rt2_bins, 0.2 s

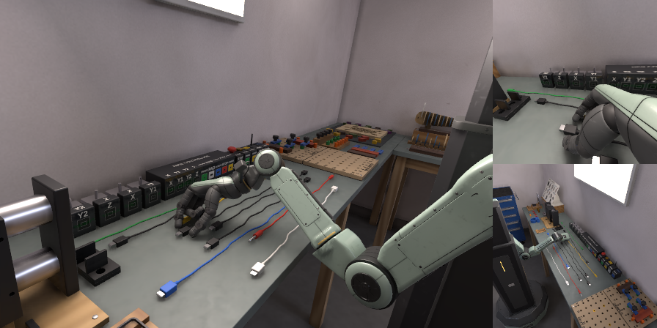R 165 -605 18, 64 -1 -76, -1 -100 0, 20, tips 21 29 149, 20 83 150, 8 52 90, -14 48 80. Base. Camera 631 -128 425, -78 -53 -33, -58 81 9

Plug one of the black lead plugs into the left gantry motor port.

0 128 128 127 128 128 128 211 128 128 128 128 128 128 128 128 128 128 128 128 128 128 128
